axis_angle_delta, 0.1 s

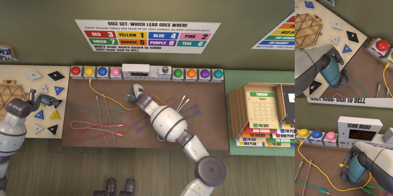R 815 -143 83, -15 46 -88, 96 -13 -23, 0, tips 25 43 133, 27 69 136, 9 55 79. L 761 321 111, 5 -64 -77, -45 -70 55, 10, tips 24 -37 133, 26 -79 136, 8 -54 93. Base. Camera 550 -255 1236, 22 0 -98, 2 -100 1

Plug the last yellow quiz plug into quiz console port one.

right position: 0.8 0.0 0.5; rotation: 0.04 0.41 -0.91 9.9; gripper: 0.0; thumb: 0.1 0.9 -0.4; index: 0.1 -0.8 -0.5; middle: 0.0 0.0 0.0
left position: 0.2 -5.6 -0.2; rotation: 0.29 0.96 0.00 1.6; thumb: 0.0 -0.1 0.0; index: 0.0 0.0 0.0; middle: 0.0 0.0 0.0
base: 0.0 0.0 0.0
